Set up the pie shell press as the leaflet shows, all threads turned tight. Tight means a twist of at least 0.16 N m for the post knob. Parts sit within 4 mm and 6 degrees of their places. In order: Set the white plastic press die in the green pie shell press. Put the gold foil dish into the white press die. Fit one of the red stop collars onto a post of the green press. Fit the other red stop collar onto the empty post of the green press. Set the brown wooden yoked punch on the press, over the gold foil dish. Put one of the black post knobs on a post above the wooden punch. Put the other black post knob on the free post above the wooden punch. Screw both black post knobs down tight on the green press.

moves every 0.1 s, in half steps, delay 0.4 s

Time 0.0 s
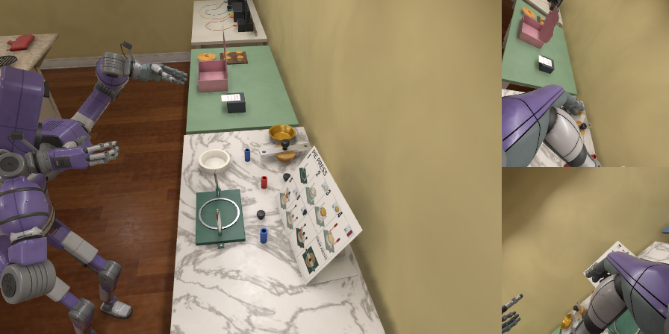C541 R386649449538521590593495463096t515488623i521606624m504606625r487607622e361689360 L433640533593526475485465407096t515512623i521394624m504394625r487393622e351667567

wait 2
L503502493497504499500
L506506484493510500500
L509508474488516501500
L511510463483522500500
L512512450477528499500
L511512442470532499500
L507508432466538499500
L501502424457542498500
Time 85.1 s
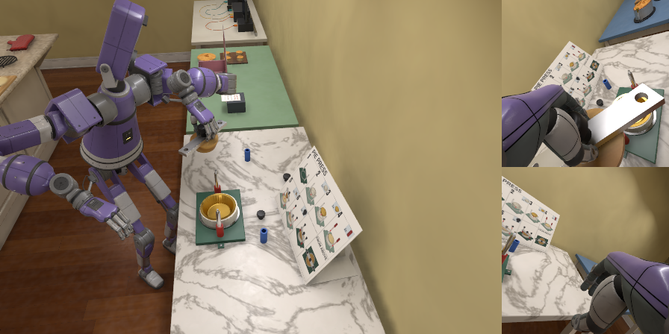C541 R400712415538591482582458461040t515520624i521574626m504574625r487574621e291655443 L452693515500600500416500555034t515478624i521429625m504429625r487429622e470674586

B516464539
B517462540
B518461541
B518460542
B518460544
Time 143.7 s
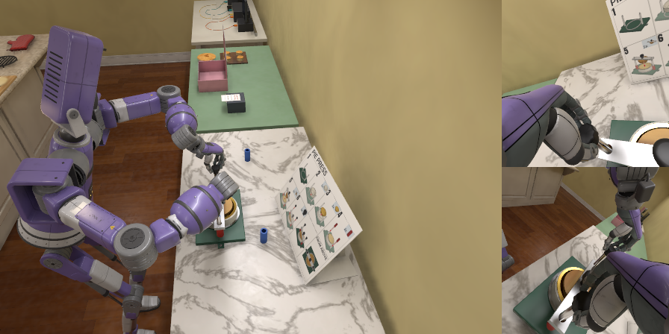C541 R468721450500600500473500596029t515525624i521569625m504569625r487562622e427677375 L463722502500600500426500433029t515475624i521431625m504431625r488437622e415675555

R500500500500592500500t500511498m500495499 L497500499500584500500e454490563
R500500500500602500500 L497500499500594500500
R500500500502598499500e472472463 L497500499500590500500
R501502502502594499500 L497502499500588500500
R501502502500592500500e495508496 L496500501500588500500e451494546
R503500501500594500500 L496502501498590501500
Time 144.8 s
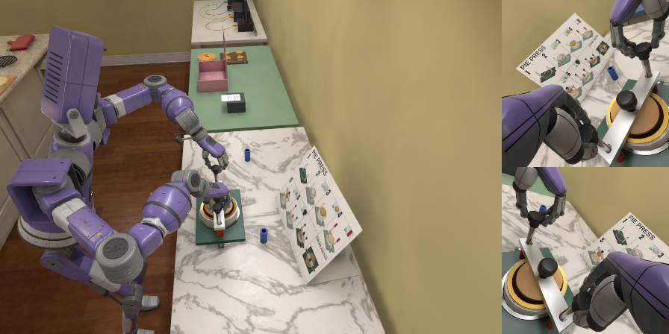C541 R468722450499600500588501548028t515525624i521568625m504568625r487562622e421674367 L462722502500600501414500551029t515474624i521431626m504430626r488437622e397673575

R503500501498592501500t500499500i500501500m500501500r500501500e542486578 L498500501500586500500t500501500i500499500m500499500r500499500
R500500500499516498500i500502500m500502500r500502500 L498502501500516500500i500499500m500499500r500498500
R497500499499440498500t501499500i500503500m500503500r500503500 L499502498500442500500t500502500i500498500m500498500r500497500e476480521
R495502496500402500500t501499500i500503500m500503500r500503500 L498500497500408500500t500502500i500497500m500497500r500497500
R498500497500396500500t500495500i500506500m500506500r500508500 L501498497499404498500t500506500i500494500m500494500r500492500
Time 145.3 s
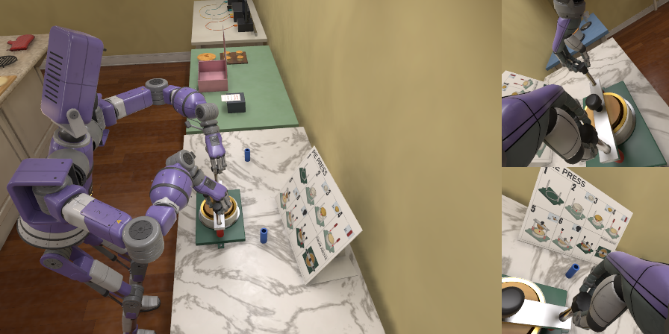C541 R469722450500600501593501463030t514523625i521568625m504569626r487562622e432676385 L462722502500600500478500598031t515475625i521430626m504430626r487437622e401676571

R500502500501398502500t500496500r500510500 L502500499500408500500i500496500m500496500r500489500e490502510
R498500501501394502500i500503500r500509500 L503500498500404500500
R499498498502394499500 L503500498500402500500i500500499m500501499
R501494497503396498500 L503496498499404498500
R501498497503400501500t500507500i500495500m500495500r500494499 L503498498500406500500t500494500i500506500m500506500r500506500
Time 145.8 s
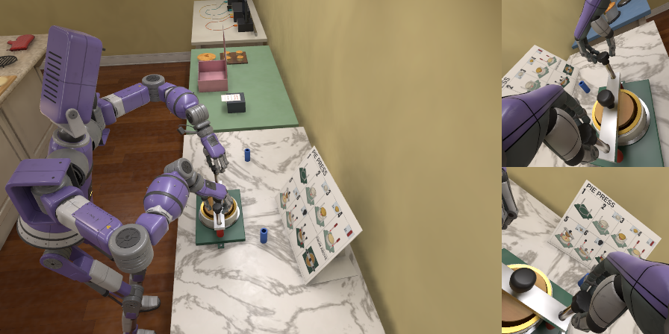C541 R468722450500600499597500522039t515519625i521574625m504574626r487569622e425674373 L462722502500600500429500570040t515480625i521425626m504424626r487430622e396673575

R502498499503404501500 L504500499500410500500i500508500m500505500r500506500
R502498499503402501500t500506500i500495500m500494500r500494500e522510529 L504500499500408500500i500505500m500505500r500506500
R502498499502396499500t500505500i500499500m500494500r500495500 L503500501501402502500t500495500i500505500m500505500r500505500
R502500499502410499500t500501500m500499500r500496500 L500500500503416501500i499500500m500505500e552482435
R498502501500482500500t500505498i500496499m500499499 L499502498503486501500t501496499i500503499m500500499r500504500
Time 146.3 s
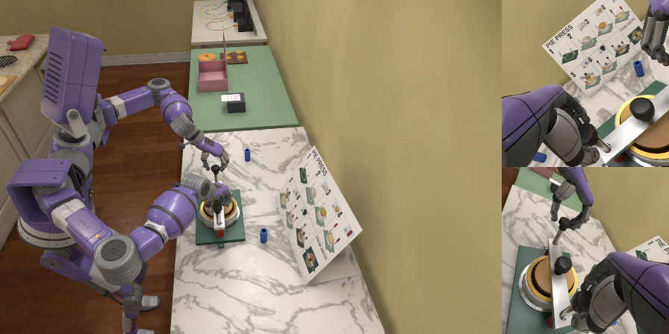C541 R468722450499600499536501593034t515523625i521572625m504572626r487571621e420675365 L462722501500600499401500487034t515478625i521429626m504428625r487428622e405675568

R498500501500558500500t500510497i500494499m500498499e476486465 L497502499501556502500t503491498i500505499m500501499
R498498501499596498500t501513497i500493499m500497499 L496500501500590500500t503487497i500507499m501502499
R499498503502598499500 L497500502500590500500t501489497i500507498m501503499
R501500504502596499500i499492498m500495498r500499500 L498502501500590500500t499489498i499510498m501506499r500502500
R501500504502592499500t503512497e493506493 L498502501500588500500
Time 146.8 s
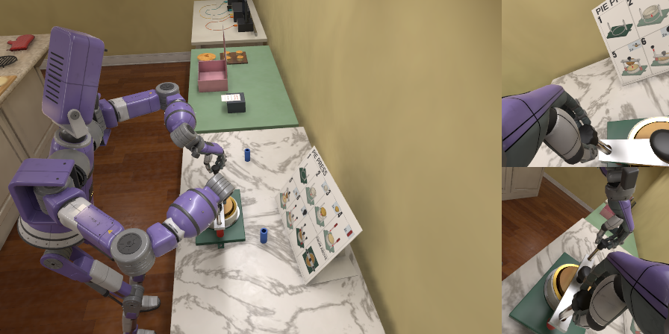C541 R468722449500600499502501600029t514526624i521571625m504570625r487566621e423676370 L463722501500600500410500457030t515475624i521431625m504430625r487434622e411673561

R502498503500594500500r500499500e507520510 L497500502500588500500t499489497
R502500503500600500500 L497502502498594501500m500505498
R504500502500602500500 L497502502498596501500
R504498502500602500500 L498502504498596501500
R504498502500604500500t502511497i500495499m500498499 L499502503500596500500t499491498i500508498m500505499
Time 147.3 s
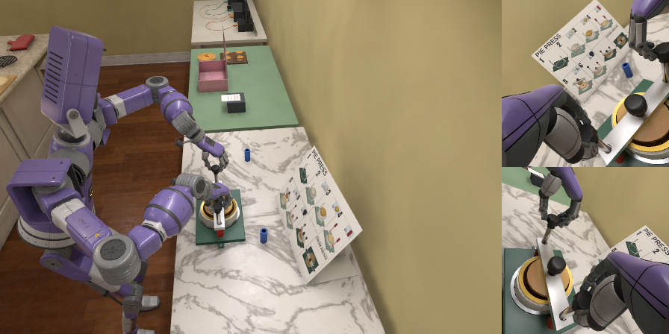C541 R468722450500600500575501566028t514526624i521570625m504569625r487565621e419675365 L462722502500600501405500532028t516474624i521431626m504431626r487437622e399673573

R504498502499608498500t501504499i500498500m500499500e552504586 L499502503498600501500t500497500i500503500m500502500
R506498501499600498500t501500500i500501500m500501500e546484585 L499502503498594501500t500501500i500499500m500499500
R503498501497532499500t500499500i500502500m500502500r500502500 L500502500498530501500r500498500
R500500500498452501500t501499500i500503500m500503500r500503500e482482464 L499502498500456500500t500502500i500498500m500498500r500497500
R496500498498406501500t501499500i500503500m500503500r500503500 L499500498500412500500t500502500i500498500m500497500r500497500
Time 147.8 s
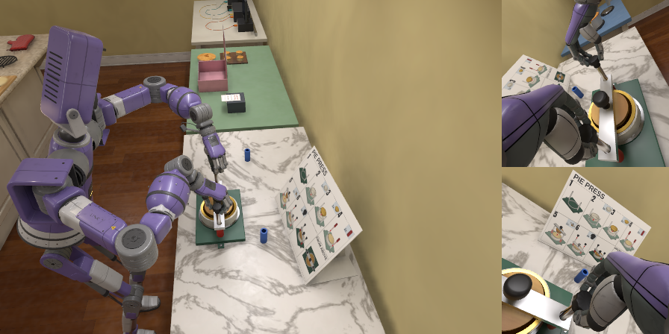C541 R468722450500600501598501481029t514525624i521569625m504569625r487565621e429678380 L462722502500600501461499592029t515474624i521431626m503430626r487437622e399675573

R495500496500400500500t500496500i500505500m500505500r500506500 L499498496500408500500t500505500i500495500m500495500r500494500
R498502497500398500500t500495500i500503500m500503500r500508500 L502498496500406500500t500505500i500495499m501495499r500489500
R499502498500398500500t500497500m500502500r500507500 L503500498500404500500t500504500i500497500m501498500r500491500e503504498
R499500498500396500500 L503500498499402498500
R501498497501398502500 L503498498499406498500i500501500m500501500
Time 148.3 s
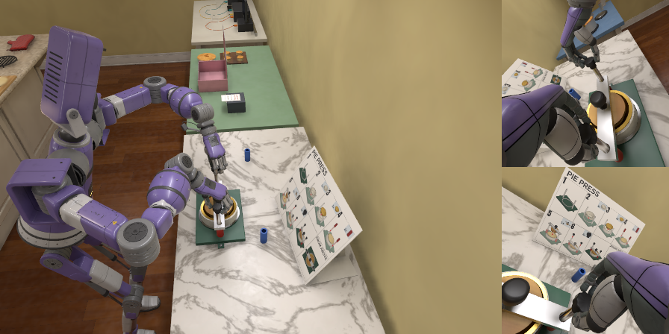C541 R468722450500600500599500512037t515521624i521573625m504573625r487569621e426675374 L462722502500600501437499578036t515477624i521427626m503426626r487433622e397673575

R501500497501402502500 L504498499499408498500t500501500
R501500497503402501500 L504500499500408500500
R501500497503402501500t500503500i500499500m500498500r500498500 L503502501500408500500t500498500i500503500m500502500r500503500e557492441
R502498499502398499500t500506500i500493500m500493500r500495500 L503500501501406502500t500495500i500505500m500508500r500506500
R502500499500398500500t500506500i500491500m500496500 L503500501501404502500i500505500m500507500e558488426
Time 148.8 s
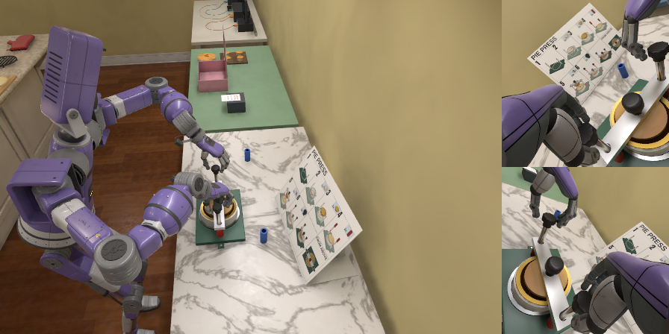C541 R468722450500600499554501584042t515518624i521575625m504575625r487576621e419675365 L462722502500600500400500506042t515481624i521425626m504424625r487424622e402675571

R500500500500428500500t500505500i500496500m500496500r500495500 L500500500501432502500t500496500i500506500r500506500
R500500500500470500500t500504500i500501500m501500500r500495500 L500500500t500496500i500505500m499500500r500505500
Rt500501499i500498499r500494500 Lt500501500i500501500
R499500498500500500500t500505499i500494499m500499500 Lt500496499i500502499m500502499r500504500
R500500500t501508498i500493499m500497499 Lt501491498i499506498m501504499
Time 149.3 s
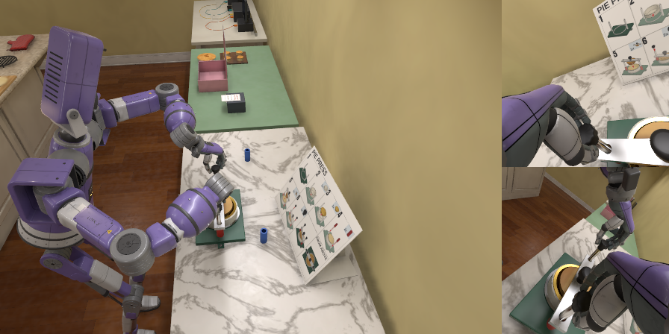C541 R468722450500600500475500597031t515524624i521570626m504570625r487571621e426679375 L463722502500600499424500435032t515477624i521430626m504430625r487430622e415673556

R500500500500504500500 L500502500500504500500t501488497i499508498
R500500500499540498500i499494499r500499500 L497500499500538500500e480490531
R500502500499580498500 L497500499500580500500t501489498i500508498m500504499r500501500
R500500500500598500500t501508499i499493499m500497500e460476445 L497500499500600500500
R501500502500600500500t501509498 L497500499500602500500
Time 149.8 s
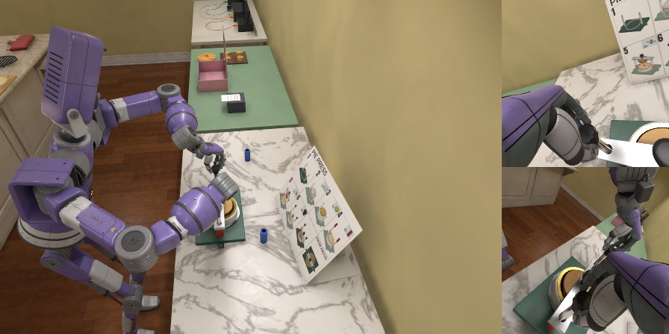C541 R468722450500600500473500596029t515525624i522569625m504570625r487565621e427679375 L463722502500600500425500433030t515476624i521431625m504431625r487436622e415673555

R501500502500598500500t501510498i500492498m500496499 L497500499500600500500t499490498m500505499
R501502502502594499500t501511497e490510490 L497502499498598501500e446496549
R501502502502594499500 L497502499498596501500
R503500501502592499500 L498500501498592501500e473488524
R503500501500588500500 L497500502497590499500
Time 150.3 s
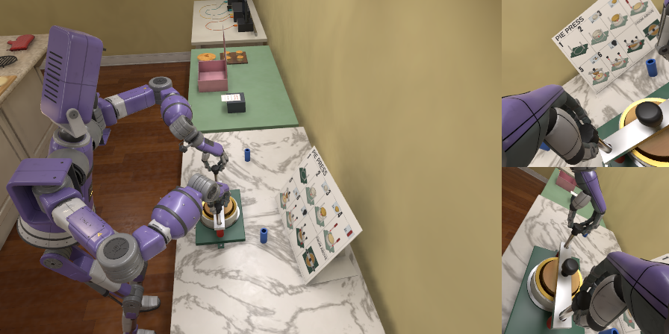C541 R468722450500600499549501587028t515525624i521569626m504569625r487564621e419674365 L462722502500600501400500506029t516474624i521431625m504431625r487437622e402672570

R503500501500588500500 L497500502497590499500
R504500502500590500500 L498500501498590501500
R503500501500592500500t501507498i499496499m500498499 L498502501501592502500t501494499i500505499m500503499
R504500499500598500500t500502500i500499500m500499500e546506580 L499502503500600500500t500499500i500501500m500501500
R503500501500574500500t501500500i500501500m500501500r500501500e534486564 L498500501498576501500t500501500i500499500m500499500r500499500
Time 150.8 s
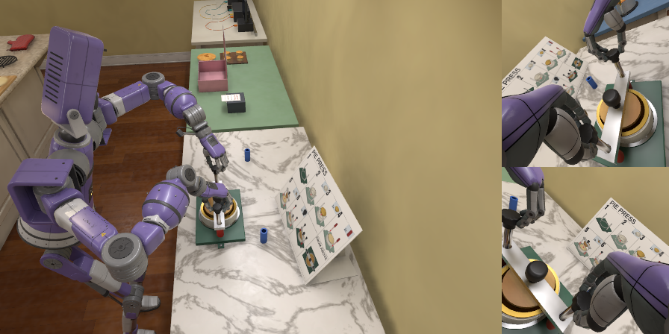C541 R468722450500600500596500527028t515525624i522568625m504569625r487564621e424677370 L462722502500600500436500577029t515474624i521431625m503431626r487437622e396671575

R500500500500498500500t500499500i500502500m500502500r500502500 L500500500498498501500t500501500i500498500m500498500r500498500
R497500499500432500500t501499500i500503500m500503500r500503500 L499502498502430499500t500502500i500498500m500498500r500497500
R496502498498404501500t501499500i500504500m500504500r500503500 L498500497502402499500t500503500i500497500m500497500r500497500
R497500499500402500500t500496500i500505500m500505500r500508500 L499498496500404500500t500505500i500495500m500495500r500492500
R500500500500406500500r500509500 L503498498498408501500t500505500i500497500m501496500r500490500
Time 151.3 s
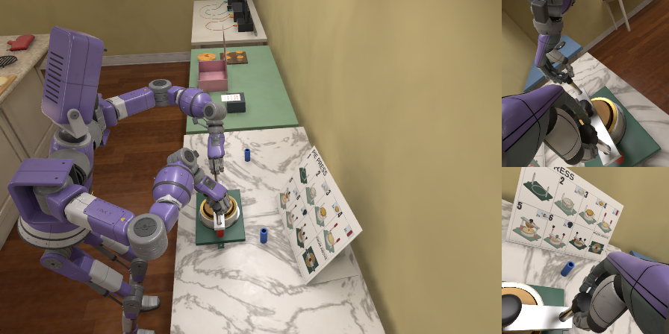C541 R469722451500600501595500470032t514522624i522569625m504569625r487565621e431677383 L462722502499600499488500599032t515476624i521429625m503429626r487436622e403675569

R499500498503410501500 L502500499497410499500m501498500e495510503
R499500498503408501500i499501500 L501500497499408498500e509530492
R498500497503406501500 L502500499500404500500
R501498497502404499500t500504500i500497500m500498500r500497500 L504498499500402500500t500496500i500504500m500504499r500505500
R503500498503402501500t500505500i500492500m500492500r500495500 L504502499500398500500t500494500i500505500m500506499
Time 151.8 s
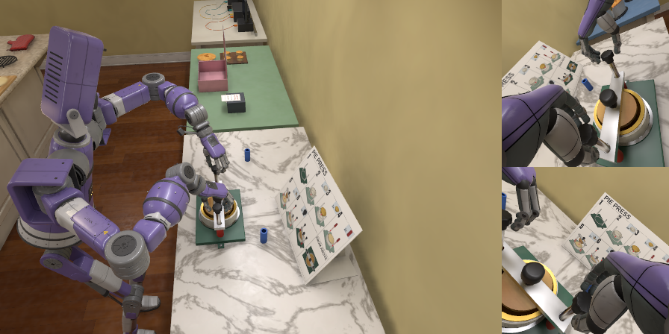C541 R468722450500600499591501541041t515519624i522575625m504575625r487574621e423677370 L462722502499600500425499566042t515481624i521424626m504424626r487426622e396671575

R503498498503400501500t500505500i500496500m500491500 L504500499500398500500i500505500r500506500
R502498499502396499500t500504500i500496500m500496500r500495500 L504500499501394502500t500496500i500506500m500505500r500506500e567504425
R499500498500402500500t500504500i500501500m500501500r500495500 L503500501501400502500t500496500i499501500m500504500e561484424
R497500499500470500500t500504500 L500500500503468501500t501501500m500504500
R498500501500546500500t500501500i500498500m500498500r500496500e480486470 L497500499503548501500t501496499i499503499m500500499r500503500
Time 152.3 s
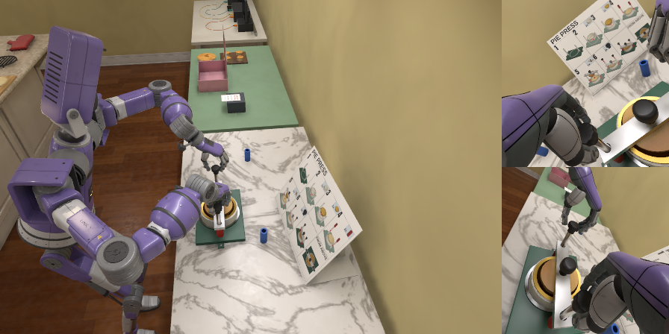C541 R468722450500600500522500597032t515523624i521571625m504569625r487571621e421678367 L462722501500600499402500478033t515477624i522429626m504429625r487429622e406676566

R497500502499592498500t501506498i500494499m500496499 L494500502500594500500t501491498i500507499m500501499
R498498504499598498500t502510497i499491498m500495499 L494500502500600500500t500487497i500508498m500502499
R501500502502596499500t502511497 L497500499500598500500i500509498m500504499
R501498502502596499500t502512498m500495499r500499500e489504488 L497500499500598500500i500511498m500505499r500501500
R501498502502596499500 L497500502497598499500i500510498
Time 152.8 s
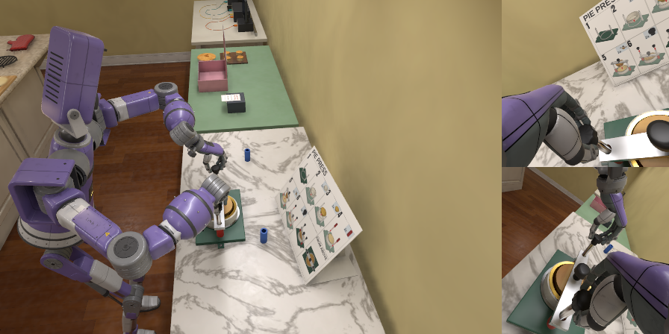C541 R468722450500600499517501599030t514525624i521571626m504570625r487565621e422677368 L463722501500600500404500472030t516475624i521430626m504430625r487435622e408674565

R502498503502594499500i500493499 L498500501497596499500
R504498502502594499500 L498500501498596501500e488496508
R504500502500592500500 L498500501500594500500
R504500502500590500500 L499500503500592500500
R503500501500594500500t501506498i500497499m500498499 L499500503498596501500t500495499i499505499m501502499
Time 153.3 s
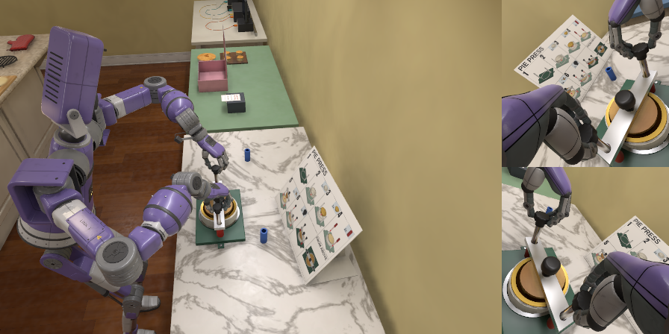C541 R468722450499600500579501561029t515526624i521570625m504569625r487564621e419677365 L462722502500600500411500546029t515474624i522430626m503430625r487437622e398674574

R504500499500602500500t500501500i500501500m500501500e547506586 L499500503500604500500t500499500i500499500m500499500
R503500501497564499500t500499500r500501500e533482555 L501500502499564498500t500501500r500499500
R500500500497482499500i500503500m500502500r500502500 L503500501500480500500t500502500i500499500m500498500r500498500
R498500497498422501500t501499500i500503500m500503500r500503500 L503500501500418500500t499502500i500498500m500498500r500497500e460480537
R497498495500400500500t501499500i500504500m500504500r500504500 L501498502500400500500t500503500i500498500m500497500r500496500
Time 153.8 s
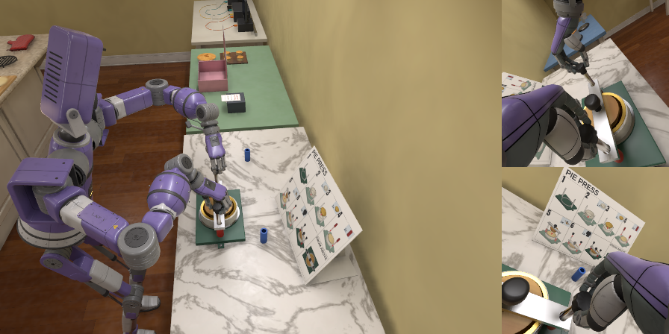C541 R469722450500600501597501474030t514524624i521569625m504568625r487564621e430679382 L462722502500600500485500599030t515474624i521430626m504430625r487437622e402677570

R499500498500400500500t500495500i500505500m500506500r500510500 L504498502500400500500t500505500i500495499m500496500r500491500
R500502500501404502500i500503500m500504500r500509500 L503502501500406500500i500495499m500497500r500490500
R500500500501406502500t501497500 L501500502499408498500t500503500i499497499e497516502
R499500498503406501500 L498500501499406498500t500502500i499500500
R499500498503404501500 L498500501500402500500
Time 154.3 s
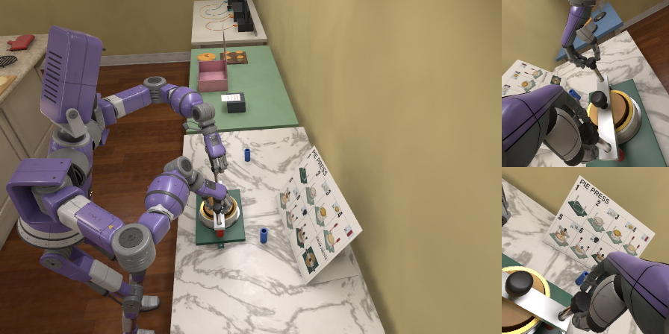C541 R468722450500600499597500524038t514521625i521574625m503573625r487570621e424676371 L462722503499600500437499578038t515478624i522426626m503426625r487431622e397673575

R503498498503404501500 L500496500500402500500
R503500498502402499500 L499500498500398500500i500501500m501500500
R502500499502402499500t500506500i500496500m501495500r500496500 L499502498500398500500t500496500i500504500m501505500r500505500
R502500499500396500500t500507500i500495500r500495500 L498502497501394502500t500494500i500509500r500506500e566500423
R500500500501406502500i500495500m500495500r500495500 L497500499501406502500t500496500i500509500m500505500r500506499e558482429
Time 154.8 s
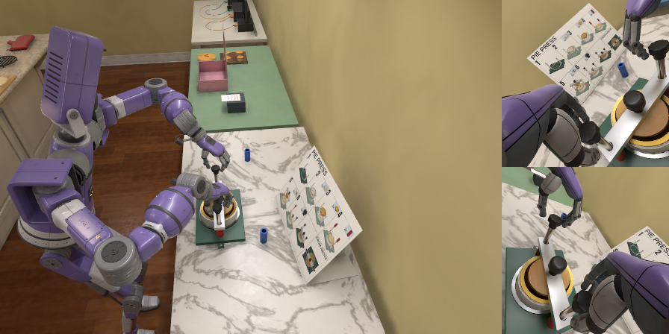C541 R468722450500600499547501588043t515518625i521575625m503576625r487576621e419676365 L462722503500600500400500506043t515482624i521424625m503424625r487424622e401676571

R501498502503446501500t500505500i499500500m500495500r500495500 L499498498503446501500t500497500i500499500m500505500r500506500
R498500501500480500500t500501500i500499500m500498500r500495500 Lt500497500m500505500
Rt500505499i500497500r500496500 L497500499501496502500t501498500i500503500m500500499r500505500
Rt500509498i500494499m500498499 L498500501t501494499i500508499m500500499r500501500
Rt501513496i500493498 Lt501495499r500502500
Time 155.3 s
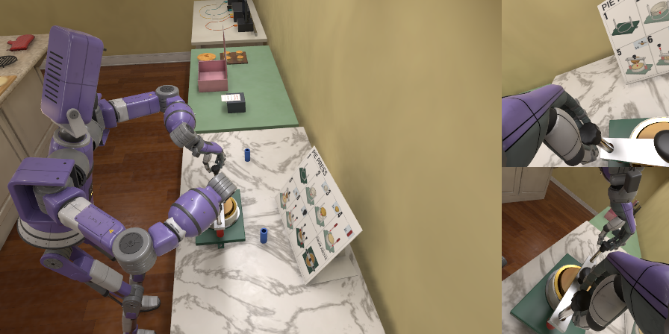C541 R469722450499600501474499596031t515524625i521572625m504570625r487570621e427679375 L462722503500600499425500434032t515477624i521430626m504430625r487431622e414676557

R500500500500514500500t501514496i499493498m500497498 L500500500500514500500t500493499
R500500500499548498500t501516495i499491498m500496498 L501500502500546500500t501492498i500508498m500501500
R498500501499578498500t501517495i499490498m500494498r500499500e466484451 L501500502500572500500t501490498i500509498m500503500e458488556
R498500501500592500500 L501500502500586500500r500502500
R501500502502592499500t502519495i499488498 L501500502500588500500t501488497i500511498
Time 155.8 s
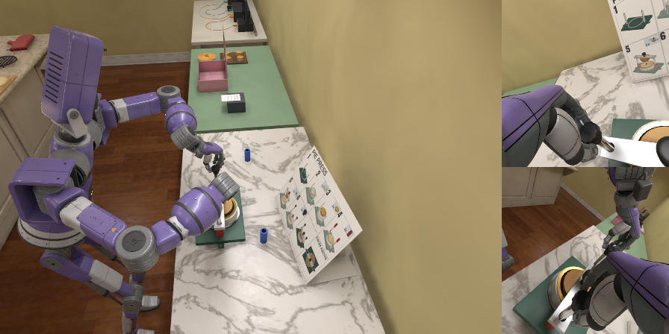C541 R468722449499600500476500597028t515526624i521570625m504569625r487566621e427679375 L462722503500600500424500435030t515475624i521430626m504432624r487435622e414676556

R501500502502592499500t503522494i499487497m501493499 L503502501497588499500t501485496i499513497m500502499
R501500502500592500500t503524492i499486496m501493498 L502502499497588499500t501483496i499514497m500503499e451494546
R501500502501594502500 L502500499498588501500t501481494i499516496m500504498
R504500502501590502500 L502500499500582500500t502479493i500518495m500505498
R504500502502578499500e521496524 L502500499499572498500t502478493i500519495
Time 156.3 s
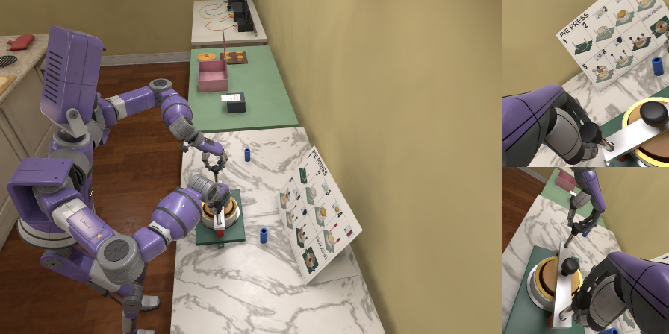C541 R468722450500600500540500591028t515527624i521570625m504569625r487565621e420676366 L462722503500600501400500492027t516474624i521429626m504434625r487437622e405674568

R503500501499566498500 L501500497499562498500t501481494i500517495m500504499
R504500499500562500500 L501500497500558500500t500479493i500519495
R506500498498560501500t508525492i499488497 L499500496501556502500
R505500497498562501500 L499500496501558502500t498479493
R505500497498562501500t512526492 L498500494500558500500t496479493
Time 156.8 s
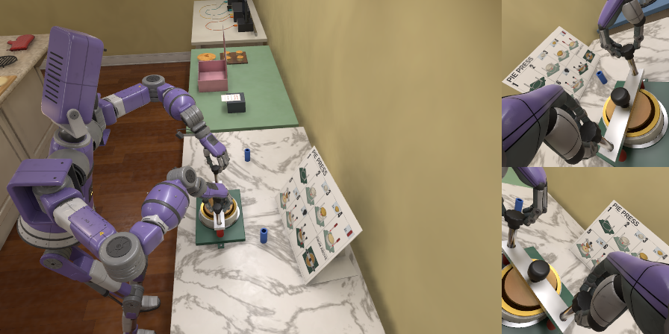C541 R468722450500600501594500535027t511526624i521568625m504569625r487565621e422675368 L463722503501600500422501562026t517473624i521429626m504435624r487437622e396673576

R505500497498562501500e530498550 L497500495500558500500
R504500495498562501500t513525492i498490497 L495500493501558502500
R502500496497562499500t515524492 L495502493501560502500t492479493m501502499e533506470
R503500498498554501500t517524493m499494498e523494547 L497502495501552502500e530504472
R503500501498532501500 L494502495501532502500t489480494m501500500
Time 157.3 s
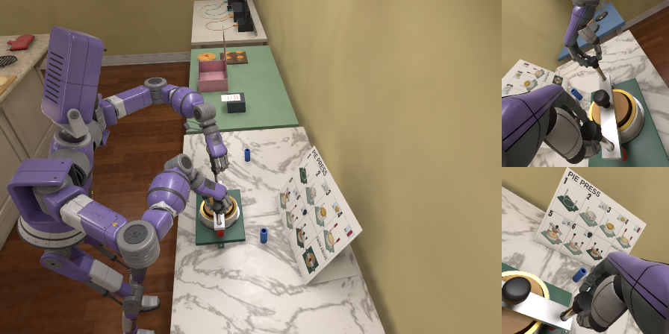C541 R468722451500600501599500485027t508526624i522567625m505569625r487565621e429676379 L464722503501600499459501591025t521473624i520429626m503436624r487437622e399676573

Rt520523494i499491498m500496499
Rt520522494m500497499 L496502498t487480493i500517495
Rt519520494
R501500502500500500500m500497499 L500500500500500500500t487481493
Ri498490497
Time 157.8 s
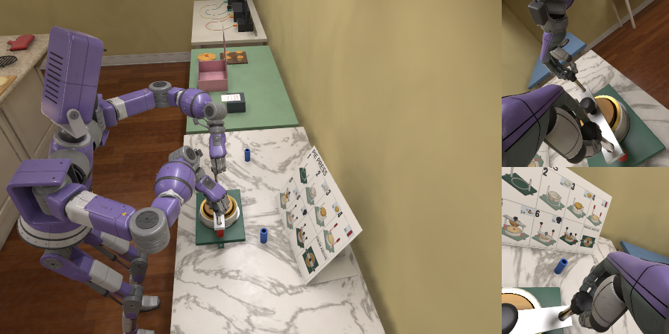C541 R468722450501600500588500453025t506527623i522568625m504567624r487565621e433675387 L464722502501600499490501599026t521473624i521430626m504436624r487437622e404677569

hold
hold
R504500502499500503500t512514497i498493498m500498499 L500502500501502502500t491487496i500511497
R506500501499498503500t504504500i499498500m500499500 L499502498501498502500t497496499i500503499m500501500
R506500501499496503500t500499500i500501500m500501500r500501500 L499502498501496502500t500501500i500499500m500499500r500499500
R504500502499494503500t501499500i500502500m500502500r500502500 L500502500501494502500t500501500i500499500m500498500r500498500
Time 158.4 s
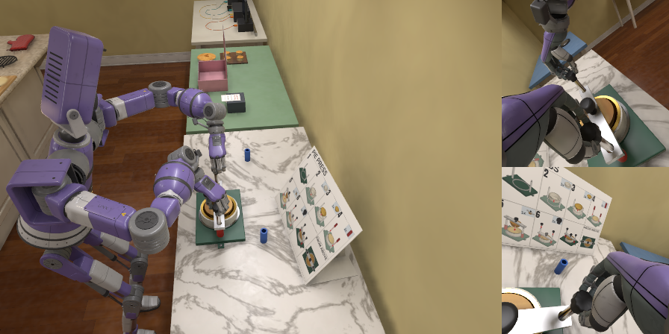C541 R468722450501600500589499454025t507528623i522568625m504567624r487565621e433675387 L464722502501600499489501599026t520474624i520430626m504435624r487437622e403677569

R501500502498492501500t502499500i501503500m500503500r500503500 L498502501501492502500t499501500i500498500m500497500r500497500
R501500502498492501500t502499500i500503500m500503500r500503500 L498502501500492500500t499502500i500497500m500497500r500497500
R500500500500494500500t504494500i500506500m500506500r500508500 Lt498506500i500494500m500491500r500492500
Rt508491500i499507500m500507500r500510500 L500502500500498500500t497508500m501489501r500489500
Rt509492501i499505501m500506501 Lt496505500m501492501r500489500
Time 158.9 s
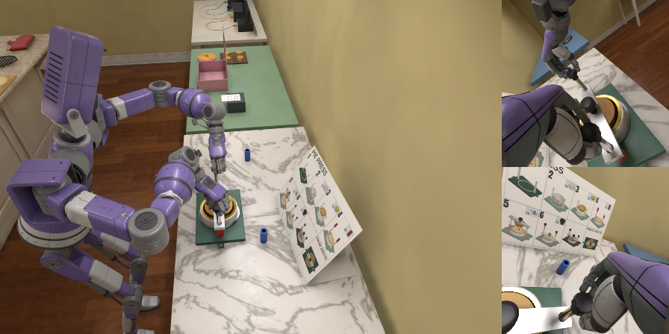C541 R469722450500600500591500458030t504524623i522570625m504568624r487566621e433675386 L464722502500600500484500599030t521476624i520428626m503434624r487436622e403677569

Rt506497501 Lr500494500
R500498500 L500496500t498501500i501500500
R500480500i500499500 L500478500
R502462499 L500460500t499500500
R502458492499498498500t500501500 L498458504497496499500
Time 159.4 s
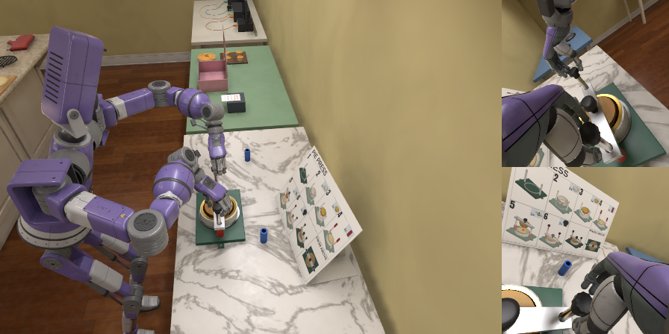C541 R469722450500600500592500461047t514515624i521578626m503577625r487577621e432675385 L463723502500600500481500598046t517483624i520422626m504423625r487423622e402677570

R505464482497494495500 L497466509494492499500
R506470469494488487500 L491476523486488497500
R507474457492484481500e474482452 L484476537479484495500
R501480446492480474500e462486438 L476480550474480494500
R500482440492478471500 L471480556472476490500
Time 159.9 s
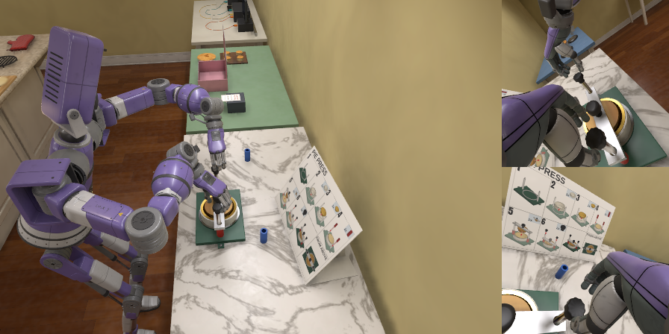C541 R469715448502600499593498462046t515516624i521577626m503577625r487578621e432671384 L463715503501600498479502598046t515484624i521422626m504423625r487422622e401674571

R496488435493474473500 L466484560472474490500
R496488430495472475500 L464482564473472489500
R491492426497468478500 L459486564479470490500
R488496426499466484500 L456488567484468491500
R484500424499462491500 L452490567489464495500
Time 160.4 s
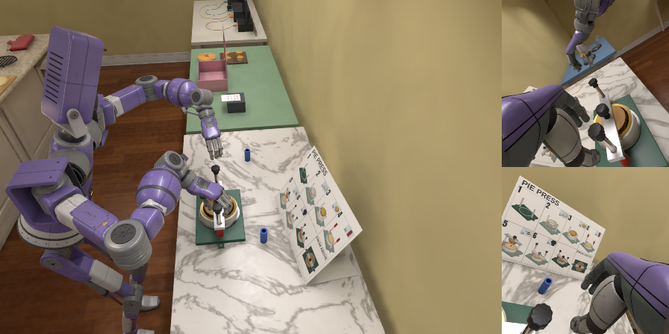C541 R471709435524597495595476481046t515516624i521577626m503577625r487578621e421669367 L457709515510597477462525589046t515484624i521422626m504423625r487422622e382676583

R481500430501462497500 L453492562496462498500
R483504444500462500500 L459498550501464502500
R485508454501466502500 L467504540502466503500
R491510470502472499500 L478508525501472502500
R494510485502480496500 L487508514500480500500
